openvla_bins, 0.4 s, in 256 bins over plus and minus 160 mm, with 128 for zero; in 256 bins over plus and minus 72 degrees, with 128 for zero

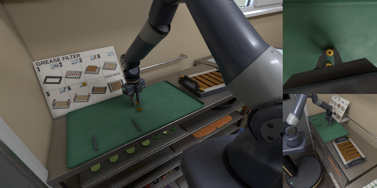R -27 44 693, 10 85 52, 74 -42 54, 23. Base. Camera 417, -10 -85 -52

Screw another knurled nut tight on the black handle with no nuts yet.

123 87 103 128 128 128 29 128 128 128
